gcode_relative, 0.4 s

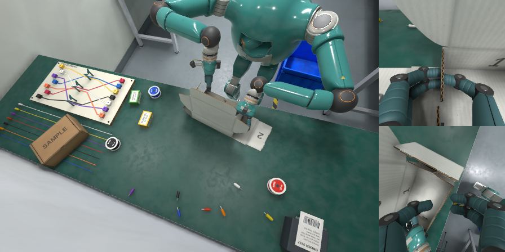R 480 -88 132, 19 5 -98, -86 -48 -19, 30, tips 0 -25 129, 12 23 130, -12 23 131. L 587 114 26, 81 -2 -59, -3 -100 -1, 0, tips 0 8 128, 12 -8 130, -12 -7 132. Base. Camera 913 165 824, -28 -30 -91, -52 85 -12

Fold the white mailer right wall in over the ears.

T1 G91 G1 X14.9 Y-36.0 Z18.5 A1.4 B-10.1 C21.4 S30.7
